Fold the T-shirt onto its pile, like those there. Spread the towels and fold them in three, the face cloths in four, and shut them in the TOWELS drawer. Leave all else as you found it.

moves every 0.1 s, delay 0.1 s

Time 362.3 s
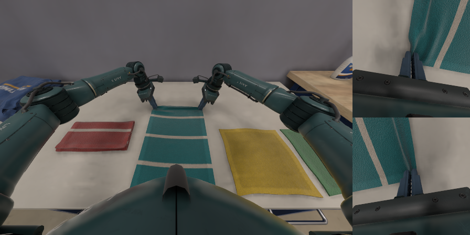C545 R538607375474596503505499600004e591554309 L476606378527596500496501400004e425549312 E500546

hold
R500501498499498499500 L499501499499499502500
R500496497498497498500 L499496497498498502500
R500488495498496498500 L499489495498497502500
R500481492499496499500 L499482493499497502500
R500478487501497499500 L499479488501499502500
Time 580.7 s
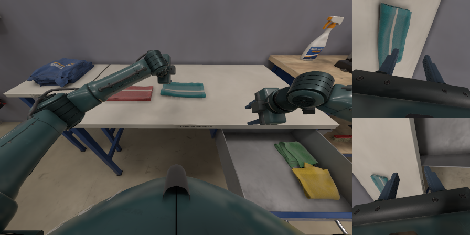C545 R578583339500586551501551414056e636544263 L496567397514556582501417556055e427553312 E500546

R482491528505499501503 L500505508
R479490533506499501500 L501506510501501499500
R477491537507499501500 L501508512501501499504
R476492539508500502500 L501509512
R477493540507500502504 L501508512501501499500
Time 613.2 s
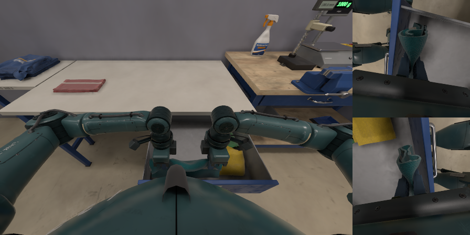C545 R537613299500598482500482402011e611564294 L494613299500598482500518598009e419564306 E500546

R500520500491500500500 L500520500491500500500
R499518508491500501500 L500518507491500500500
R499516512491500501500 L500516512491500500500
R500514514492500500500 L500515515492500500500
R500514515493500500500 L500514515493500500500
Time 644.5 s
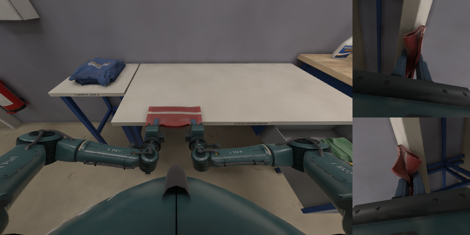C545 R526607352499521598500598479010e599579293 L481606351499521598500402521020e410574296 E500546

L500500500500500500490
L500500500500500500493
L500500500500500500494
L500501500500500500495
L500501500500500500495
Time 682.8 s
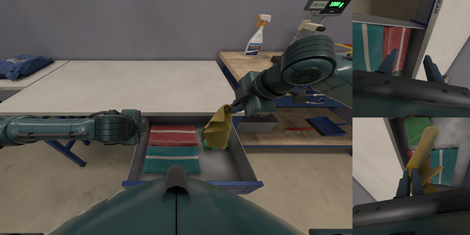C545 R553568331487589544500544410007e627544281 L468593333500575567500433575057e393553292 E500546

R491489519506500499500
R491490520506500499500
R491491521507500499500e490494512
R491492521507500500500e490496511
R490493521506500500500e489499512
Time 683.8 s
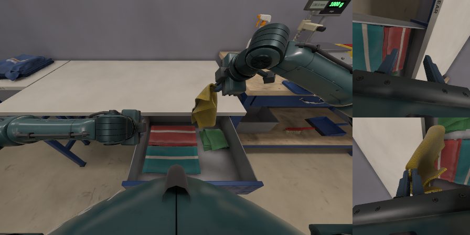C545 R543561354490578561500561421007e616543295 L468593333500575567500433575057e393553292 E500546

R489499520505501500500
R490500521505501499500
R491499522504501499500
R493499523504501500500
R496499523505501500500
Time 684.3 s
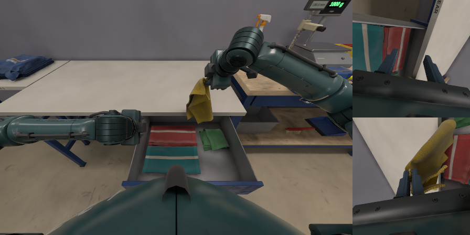C545 R538560365492574567500567426006e609544301 L468593333500575567500433575057e393553292 E500546

R498501523505501499500
R500501523505500499500
R502503523504500499500
R503504523504501500500
R503505523504501500500
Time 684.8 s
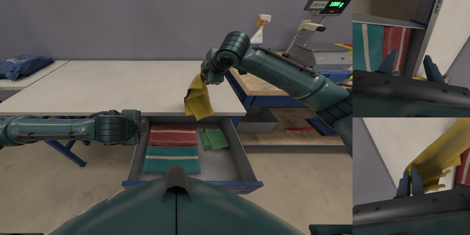C545 R537561378494569572500573431006e605545303 L468593333500575567500433575057e393553292 E500546

R503505522504501499500
R504506522504501499500
R504507522503501500500e495500503
R504509521503501500500
R503510519503501499500
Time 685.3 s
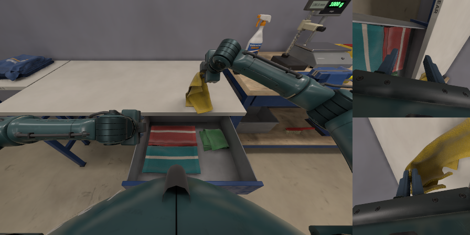C545 R539565390496564576500576436006e602546305 L468593333500575567500433575057e393553292 E500546

R504514517503501499500
R504515516503501499500
R504515514503501499500
R503514512
R503511509501501500500
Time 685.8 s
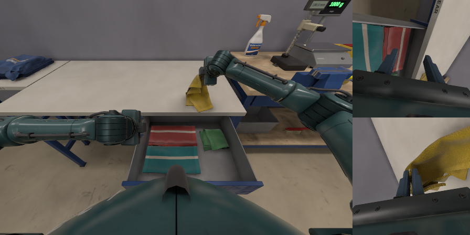C545 R541572398498561579500579439006e599550306 L468593333500575567500433575057e393553292 E500546

R502508506501501500500
R501504503501501500500
hold
hold
hold
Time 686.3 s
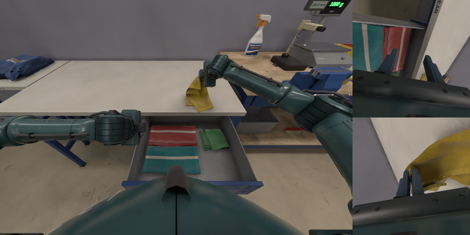C545 R542575400500560580500580440006e598551306 L468593333500575567500433575057e393553292 E500546

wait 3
R500502502
R501505505501500500500
R501508509
R502509512502500500500
R502511514
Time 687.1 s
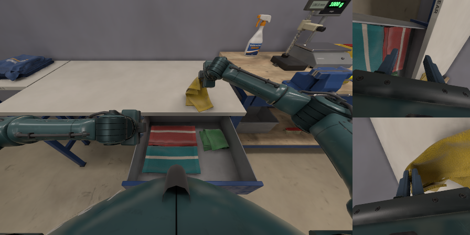C545 R542578403499560580500580440006e597552307 L468593333500575567500433575057e393553292 E500546

R502512515502500500500
R501513516
R502513515
R502513515501501500500
R502512515502501500500
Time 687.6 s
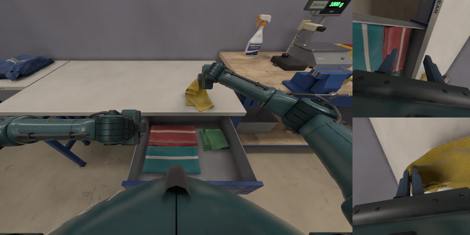C545 R544585411500558581500581442006e592555308 L468593333500575567500433575057e393553292 E500546

R501512515
R502513515
R502513515501500500500
R502513515
R502512514501500500500
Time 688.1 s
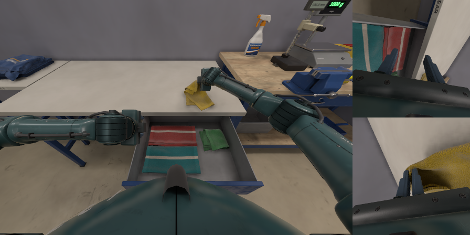C545 R545591419500557582500582443006e585557310 L468593333500575567500433575057e393553292 E500546

R501511512
R501508510501500500500
R501505507
R501502504
R500501501
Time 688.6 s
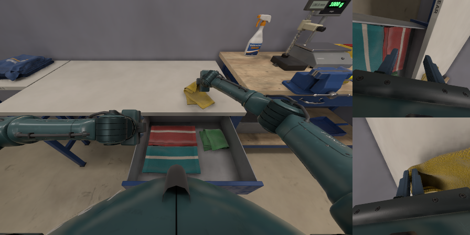C545 R545596425500556583500583444006e578558312 L468593333500575567500433575057e393553292 E500546

hold
hold
hold
R501500501500500500505
R501499502500500500515
hold
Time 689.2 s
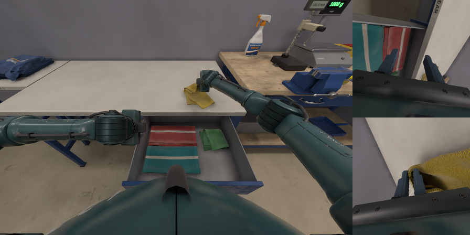C545 R545596425500556583500583444016e578558312 L468593333500575567500433575057e393553292 E500546

R499499501500500500514
R500498500
R501494499500500500514
R505487496498500500500
R508480492496500500500
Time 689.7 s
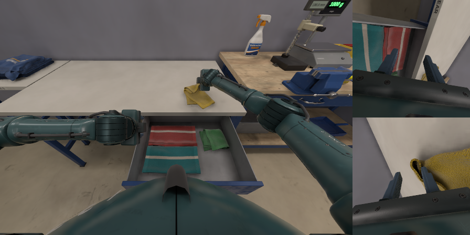C545 R546594425500556583500583444044e578558312 L468593333500575567500433575057e393553292 E500546

R510477487495500500500
R511477483494500500500e523486496
R512479480494500500500e524487495
R512482478493499500500e524488493
R511485475493499500503
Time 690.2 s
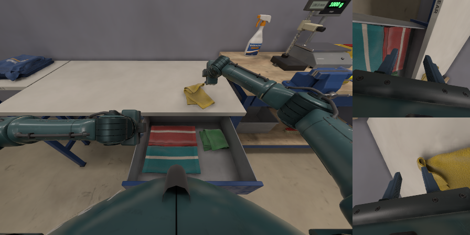C545 R551583417500564577500577436044e589552310 L468593333500575567500433575057e393553292 E500546

R510487473493500500500
R509491471492500500500
R509494469491500500500
R508496468491500500500
R507496468491500500500
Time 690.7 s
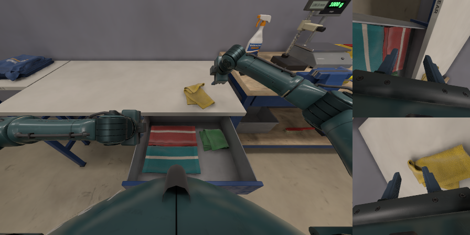C545 R557577401500574567500567426047e600548306 L468593333500575567500433575057e393553292 E500546

R506497468491500500500
R506498468491500499500
R505499470491500499500
R503499473492500500500
R502500479494500500500
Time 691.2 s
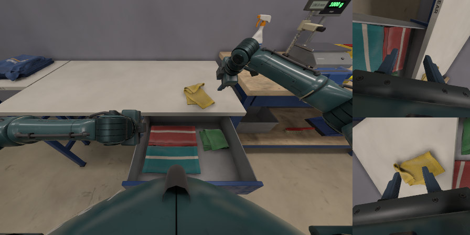C545 R560576384500584554500554416047e608546301 L468593333500575567500433575057e393553292 E500546

R501501485496500500500
R500501492
hold
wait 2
B500499500
R498500500 B500498500
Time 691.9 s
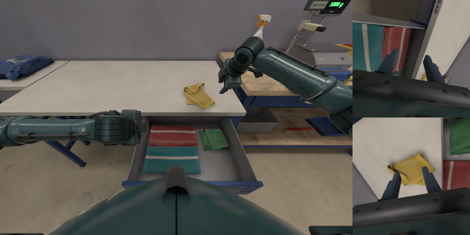C545 R560576379500586551500551414047e611546299 L468593333500575567500433575057e393553292 E500546

R496500500 B500496500
R494500500 B500494500
R492500500e496495504 B500492500
R491500500e496495504 B500491500
R489500500e493500505 B501489500
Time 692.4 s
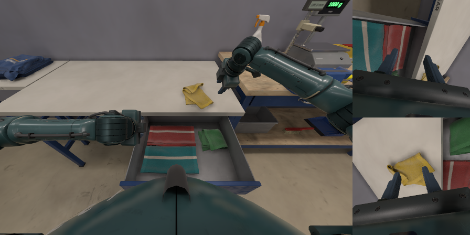C545 R557576379500586551500551414047e610545300 L468593333500575567500433575057e393553292 E500546

R488500500499500500500e491502506 B501488500
R487501500e493499505 B501487500
R485501499 B500486500
R484499499 B500484500
R484499499 B500484500
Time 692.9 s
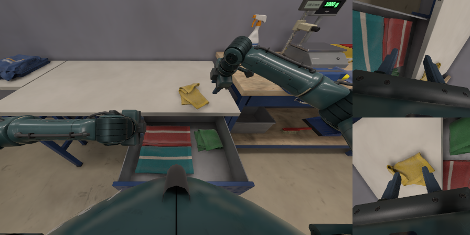C545 R551576379500587550500550413047e606544303 L468593333500575566500433575057e393553292 E500546

R485500500 B501484500
R483501500 B501484500
R484500500 B500484500
R485500499 B500484500
R485500499 B500485500
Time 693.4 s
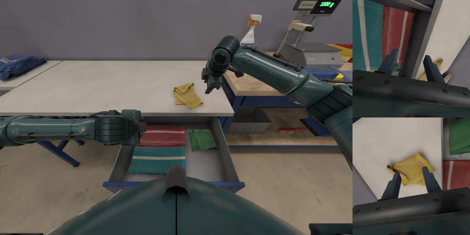C545 R542576379500587550500550413047e600544306 L468593333500575567500433575057e393553291 E500546

R485500500 B501486500
R487500499 B501487500
R489500499 B501488500
R490500500 B500490500
R491499500 B500492500
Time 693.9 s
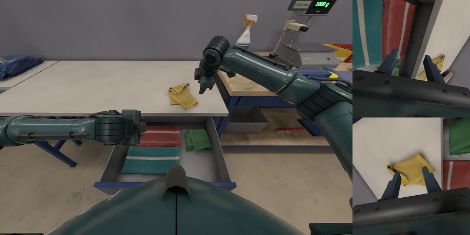C545 R534576378500587550500550413047e595544309 L468593333500575567500433575057e393553292 E500546

R493500500 B500493500
R495500500 B500495500
R497500500 B500497500
hold
hold
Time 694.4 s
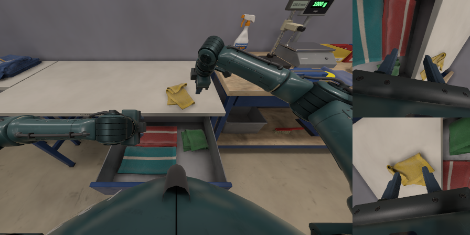C545 R531576378500587550500550413047e592544310 L468593333500575567501433575057e393553292 E500546

hold
R499502500499500501500 L502498504499501499500
R497504500497499502500 L505495509497501498500
R495507500496499503500 L508493515495502497500
R494510500494499503500 L510492519494503496496
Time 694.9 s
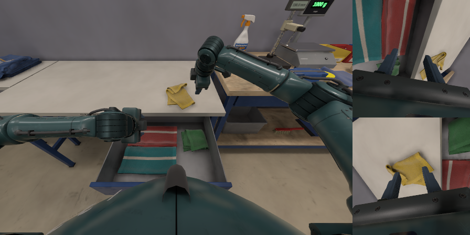C545 R530576378499588548500548412047e592545310 L469592335502576565500435576057e394552292 E500546

R492512500493498504500 L512491523493504495500
R491512500493498505497 L514492526492504495500
R492513500493498505500 L515493527491504495500
R492513500492498504500 L514494527491503494497
R492513500492498504500 L514496527491503494500
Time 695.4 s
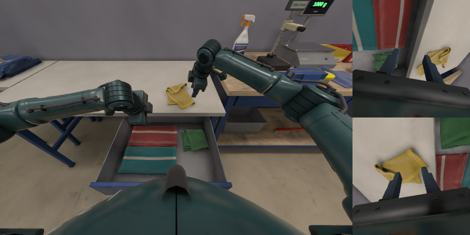C545 R527582378491592537499537407044e588547311 L476588347512584553501446584053e397549296 E500546

R492512500493498504500 L514497528491503494500
R492512500494499504500 L515499527490503494500
R492512500493499504500 L515500527490503494497
R493513500493499504500 L514503527490502495500
R493512500494499504500 L514505527490502495500
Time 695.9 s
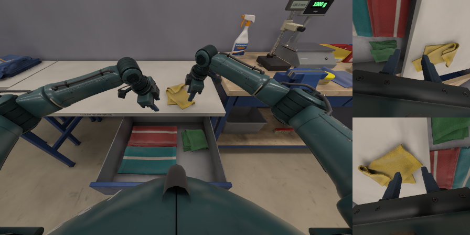C545 R522589378483596524500524403044e583550312 L484587362524590536500463593047e407549304 E500546

R493512500494499504500 L514508526490502494500
R493511500495499503500 L513511525491501494500
R494511499495499503500 L512514525491500494500
R495510500495500503500 L512516523492501495497
R495509500496500503500 L511516521493501495500
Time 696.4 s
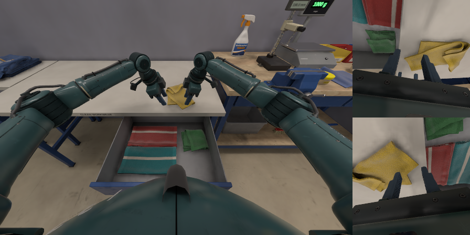C545 R519596378476596513500514401044e579553313 L491592376535592518500481598047e422551311 E500546

R495508500496500502500 L509515519493500496500
R497506500497500501500 L506512514495500497500
R498504500498500501500 L504509510497500497500
L502505505
L501502502499499500500
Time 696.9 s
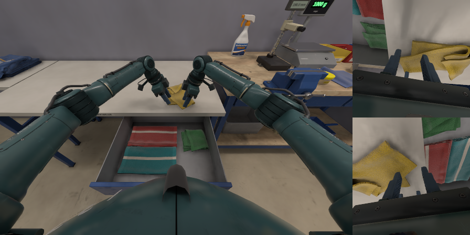C545 R517600378473596507500507400044e575555313 L495599385542590507501492600044e438552314 E500546

hold
hold
hold
hold
L499500500
hold
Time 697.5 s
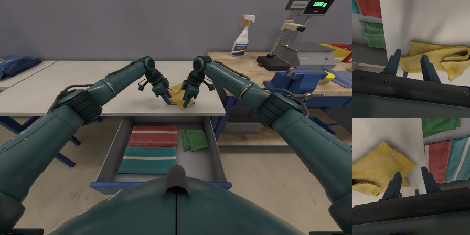C545 R517600378473596507500507400044e575555313 L496599385542590506500493600044e439552314 E500546

L499500500
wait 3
R500504500 L499504501
R499508500 L499507503
R498512501 L499511505
R498514501 L499513505
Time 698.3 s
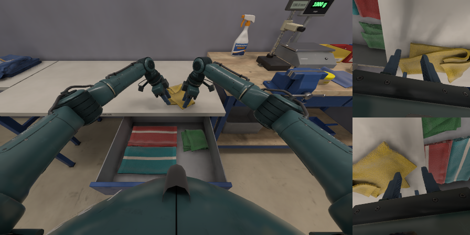C545 R516601378473596507500507400044e575555313 L495601386542590506500493600044e440552314 E500546

R499513501 L499513504501501500500
R500509501 L499509503
R500504500 L500504502
R500501500 L500501501
hold
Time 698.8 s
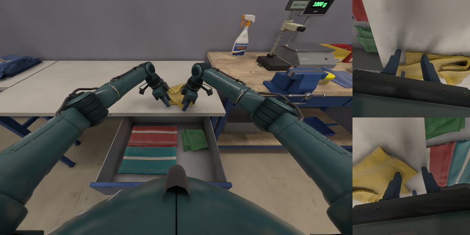C545 R516607378473596507500507400044e573558313 L495606387542590506501493600044e443554314 E500546

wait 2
R500501500 L500501500
R500502500 L500502500
R500503500 L500503500
R500503501 L501504500
R500503501
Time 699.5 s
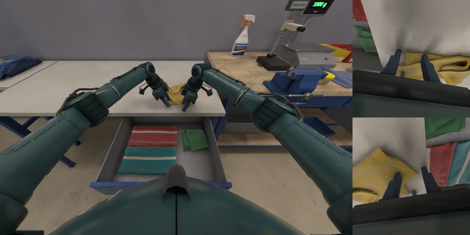C545 R516607378473596507500507400044e573558313 L494606388542590507501492600044e443554314 E500546

R500502501500500501500
R501502500
R501503500500500500495 L500503500500500500495
R500503501
R500502501499500500493 L500503502500499500491
